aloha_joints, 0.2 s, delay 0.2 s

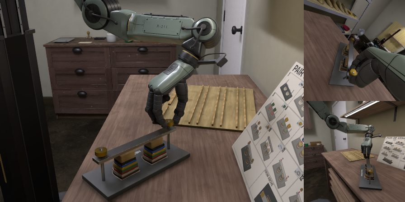R joints 9 30 57 -28 -113 129, 563 -181 108, 0 -1 -100, -80 -59 1, 21, tips 19 34 149, 30 74 150, 9 75 150, -14 52 67. Torso joints 826. Base. Camera 737 -925 452, -27 90 -35, 96 28 -2
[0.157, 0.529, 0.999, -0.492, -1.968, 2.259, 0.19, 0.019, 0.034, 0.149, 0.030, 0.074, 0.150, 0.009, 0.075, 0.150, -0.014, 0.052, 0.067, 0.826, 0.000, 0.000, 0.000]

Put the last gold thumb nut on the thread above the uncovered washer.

[0.149, 0.496, 1.056, -0.520, -1.945, 2.169, 0.19, 0.018, 0.033, 0.149, 0.031, 0.073, 0.150, 0.009, 0.076, 0.150, -0.014, 0.052, 0.067, 0.826, 0.000, 0.000, 0.000]
